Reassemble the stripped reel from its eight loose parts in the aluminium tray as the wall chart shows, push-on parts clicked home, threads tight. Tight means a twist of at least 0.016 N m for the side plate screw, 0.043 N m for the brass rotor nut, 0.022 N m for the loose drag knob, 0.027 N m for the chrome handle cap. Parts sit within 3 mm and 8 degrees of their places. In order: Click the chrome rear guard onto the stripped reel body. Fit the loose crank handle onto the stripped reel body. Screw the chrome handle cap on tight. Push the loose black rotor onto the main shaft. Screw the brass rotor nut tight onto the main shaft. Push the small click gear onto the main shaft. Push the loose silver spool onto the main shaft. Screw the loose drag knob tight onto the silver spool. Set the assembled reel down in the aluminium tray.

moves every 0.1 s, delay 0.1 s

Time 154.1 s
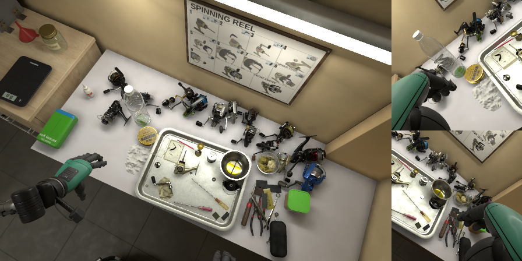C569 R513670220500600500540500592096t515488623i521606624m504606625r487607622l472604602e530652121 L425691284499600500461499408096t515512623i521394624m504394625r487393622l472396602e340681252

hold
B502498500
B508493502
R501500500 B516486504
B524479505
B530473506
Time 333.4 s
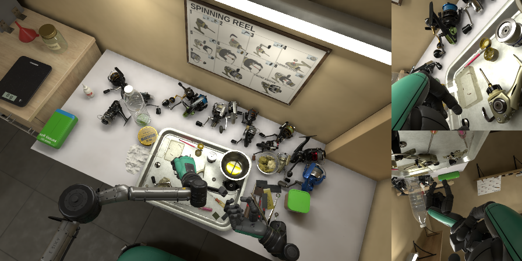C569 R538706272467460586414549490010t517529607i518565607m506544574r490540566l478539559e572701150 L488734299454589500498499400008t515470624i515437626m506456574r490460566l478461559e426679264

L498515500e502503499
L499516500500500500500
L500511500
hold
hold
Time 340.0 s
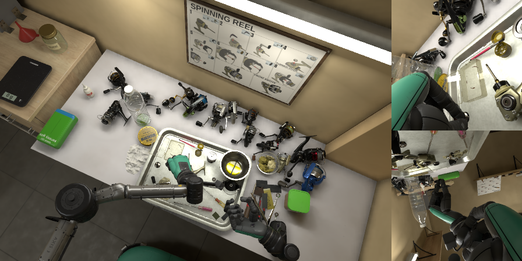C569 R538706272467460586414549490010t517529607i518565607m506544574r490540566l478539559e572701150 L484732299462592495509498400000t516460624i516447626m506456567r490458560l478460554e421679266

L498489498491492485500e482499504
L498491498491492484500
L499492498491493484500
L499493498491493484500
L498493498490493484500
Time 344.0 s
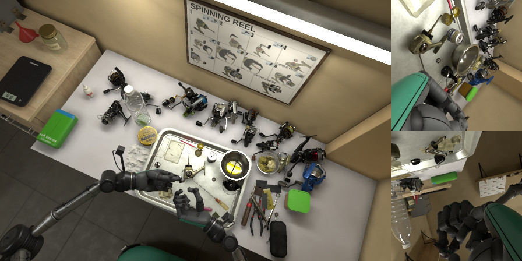C569 R495711282471462588413549492009t517529607i518564607m506544574r490540566l478539559e563715165 L488708286592467480463413468000t516459624i516447626m506456567r490458560l479460555e367715238

R495496508
R497496507
R498497507
R498497507
hold
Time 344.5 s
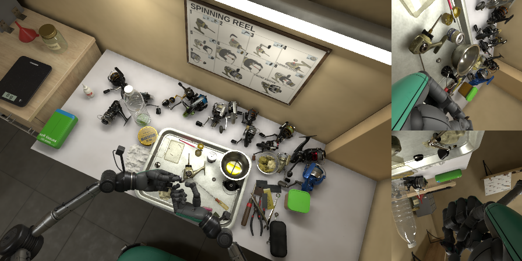C569 R494710286473463589413548493009t517529607i518564607m506544574r490540566l478539559e563714169 L488708286592468480463413468000t516459624i516447626m506456567r490458560l479460555e367715238

hold
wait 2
Rt500505500i500495501
hold
Ri500495500
Rt500502500i501494500
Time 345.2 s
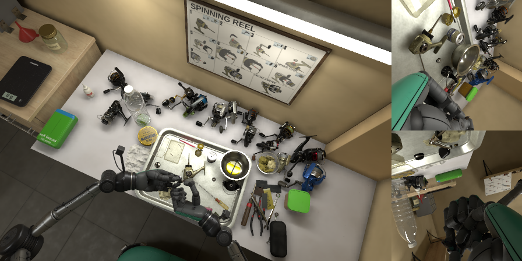C569 R494709287473463589413548493003t517534607i518559608m506544574r490540566l478539559e563714170 L488708286593468480463413468000t516459624i516447626m506456567r490458560l479460555e367715238

Ri501494500
Rt500502500i501494500
Rt500499499i500499499
Rt501503497i501497497m500500498r500500498l501500499
Rt501504497m500500497r500500497l501500497
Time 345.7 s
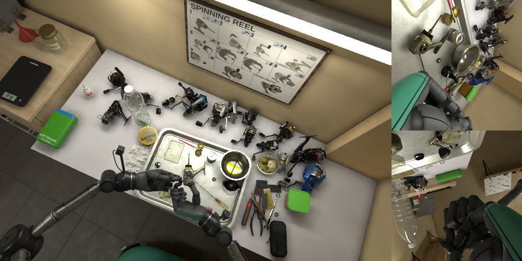C569 R494709286473463589413548493001t517533606i519555608m506544574r490540566l479539559e563714169 L488708286593468480463413468000t515459624i516447626m506456567r490458560l479460555e367715238

Rt501506497i501495497m500500497
Ri500494497m500500497r500500497l501500497
Rm500500497r500500497
Rm500500497l500500498
Rm500500497r500500497l500500498
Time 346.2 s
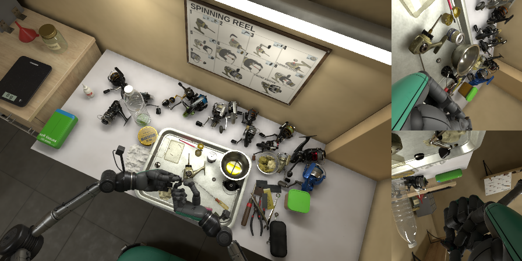C569 R494709287473463589413548493001t518534606i518556608m506544569r491540561l479539555e563714169 L488708286592467480463413468000t515459624i516447626m506456567r490458560l479460555e367715238

hold
Rm500500497r499500497l500501498
hold
Rm500500497r500501498
Rm500500497l500501499
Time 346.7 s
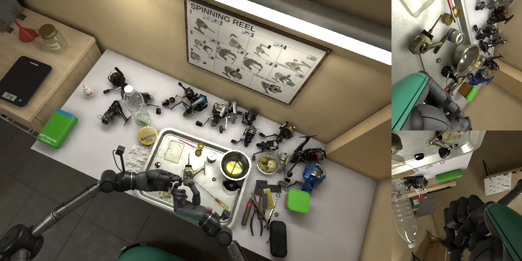C569 R494710287473463589413548493001t518534606i518556608m507544565r490540558l479540552e563714169 L488708286593468480463413468000t515459624i516447626m506456567r490458560l479460555e367715238

hold
Rm500501499r499501499l500501499
Lt501495499i501504499
Lt500498500i500501500
Rr500502499 Lt500501500i500499500
hold
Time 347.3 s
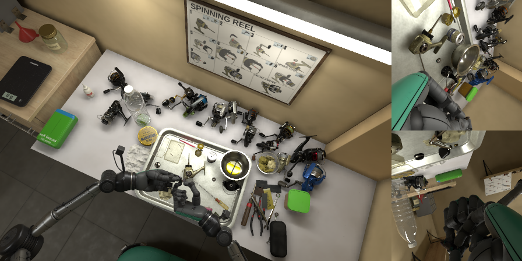C569 R494709287473463589413548493001t518534606i518556608m507545563r490541556l478541551e563714169 L488708286593468480463413468000t515460625i517447626m506456567r490458560l479460555e367715238

R499500500 Lt500502499i499498500
Lt500502499i499496500
Lt500505499i498490500m500500501r500500501l500500501
Lt500507500i498484500m500500504r500500502l500500502
Lt500505500i499491498m500500505l500501503
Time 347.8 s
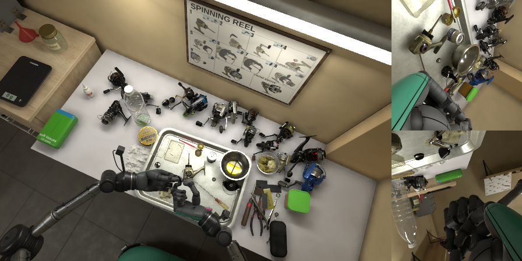C569 R494710287473463589413548493001t518534606i518556609m507545563r490543556l478541551e563714170 L488708286593468480463413468000t515465624i516443626m506457568r490458561l479460555e367715238

Lt500501500i500498499m500500502r500500502
Li500503500m500500502r500500502l500501503
Lm500500502r500500502
hold
Li500501500m500500502r500501501
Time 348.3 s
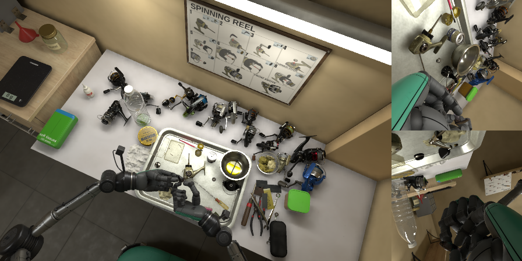C569 R494710287473463589413548493001t518534606i518556609m507545563r490543556l478541551e563714170 L488708286592468480463413468004t515467624i515439625m506457573r490458564l478461559e367715238

L499500500r500501501
L496501501
L492502503r500501501
L490502504
L489502505
L482502508
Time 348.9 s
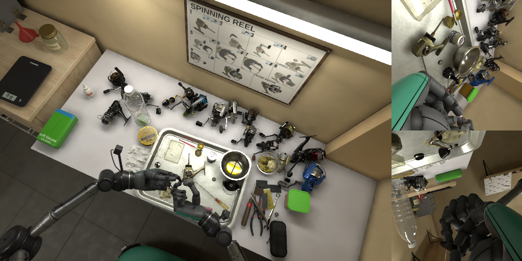C569 R494710287473463589413548493001t518534606i518556609m507545563r490543556l478541551e563714170 L485709288593468480463413468004t515467624i515439625m506457574r490460566l478461560e365714236

Rt500505498i502493496l500501500 L474502511
L468502513
L469502512
L480501508
hold
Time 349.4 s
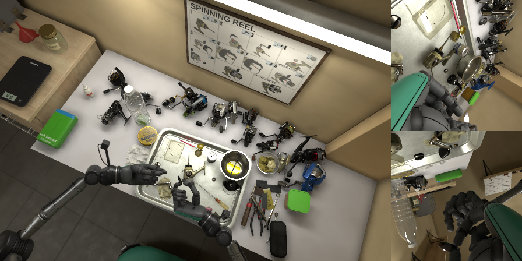C569 R494710287473463589413548493001t518534607i520555608m507545563r490543556l478542551e563714170 L472710293593468480463413468004t515467624i515439625m506457574r490460566l478461560e359712233

hold
hold
hold
hold
Lt500504501i500493501m499500504
Lt499518503i499480503m499496521
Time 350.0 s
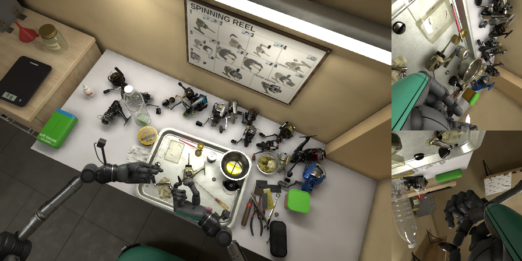C569 R494710287473463589413548493001t518534607i520555608m507545563r490543556l478542551e563714170 L472710293593468480463413468005t515468624i515438626m506457575r490460566l478461560e359712233

Lt500533502i504467502m498475542
Lt500538498i507466498m498452543
Lt501528496i507475496m500443528
Li505487497m502464509
Li503492498m502480501
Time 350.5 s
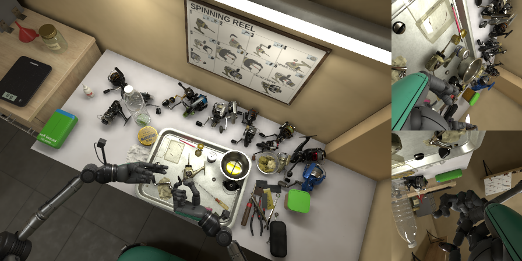C569 R494710287473463589413548493001t518534607i520555608m507545563r490543556l478542551e563714170 L472710293592468480463413468096t515510624i522398625m505401626r490460566l478461560e360713233

hold
hold
R508502494502497493500 L503502502506505500500t500499500i500501500m500501500
R515505488505494486500 L507504504512510501500i500499500
R521506485506493482500 L510504505516513502500i500499500
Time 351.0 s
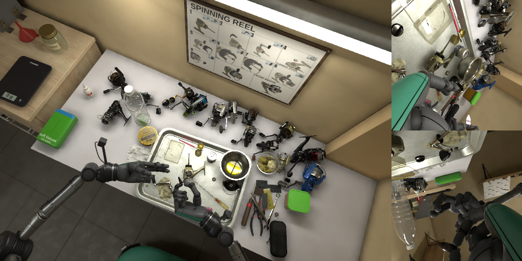C569 R496710284466464587418556491001t518534607i520555608m507545563r490543556l478542551e565712168 L473711294591470472460416464096t515511623i524398626m506395626r490460566l478461560e363714234

R520507485506492483500 L511504506517513503500
R520505485507492483500 L510504505517513503500
R519506485506492483500 L510504505517513502500
R519505485506493483500 L510504505516513502500
R519505485506493483500t501506497 L510504505516513502500
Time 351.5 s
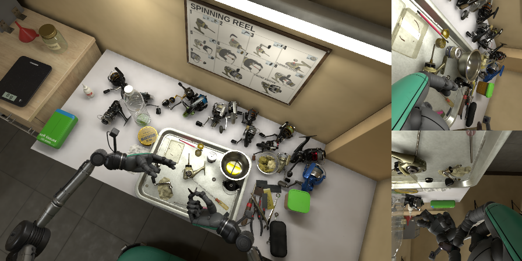C569 R505713276445469577439579489001t518534607i520555608m507545563r490543556l478542551e571705161 L477714296582485445453427450096t515511623i524396625m506395626r490460566l478461560e374715243

R519505485506492483500 L510503504517513503500
R519505485506492483500 L511503504517513503500
R519505485507492482500 L511503504517513502500
R518505485507492482500 L511504504516513502500
R518504485506493483500 L511503504516513502500
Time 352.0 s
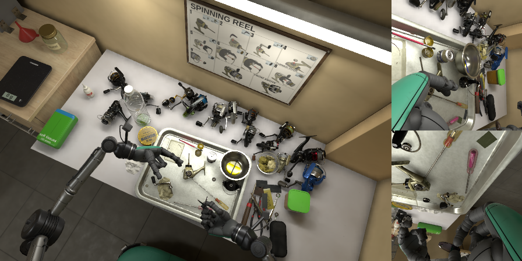C569 R514717268427481565468594492001t518534607i520555608m507545563r490543556l478542551e575697156 L482717297567506426443440443096t515511623i524396625m506395626r490460566l478461560e385712251

R517504486505493484500 L511503504517512503500
R511503491504495490500 L511503503517512503500
R504501496502498496500 L510503503517513502500
Ri500495497 L511503503516513502500
L511503503516513502500
